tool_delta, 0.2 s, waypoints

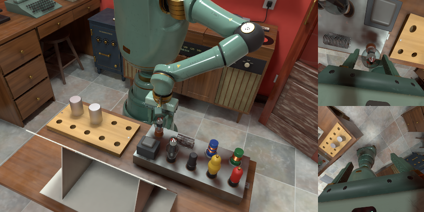R -433 304 1073, 0 100 0, -65 0 76, 110. L 41 677 681, 0 100 0, -92 0 38, 66. Base. Camera 768, 4 66 75, 100 -6 0

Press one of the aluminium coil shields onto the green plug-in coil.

R500500500 L500501488
